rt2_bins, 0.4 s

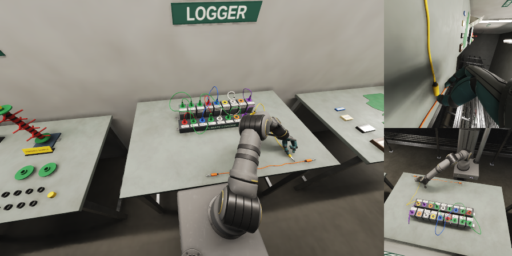R 295 -473 880, -70 -10 -70, 14 -99 0, 14, tips 13 21 104, 13 58 105, 5 36 62. Base. Camera 16 146 1545, 63 -10 -77, -16 -99 0

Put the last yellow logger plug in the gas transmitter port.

0 128 128 120 128 128 127 211 128 128 128 128 128 128 128 128 128 128 128 128
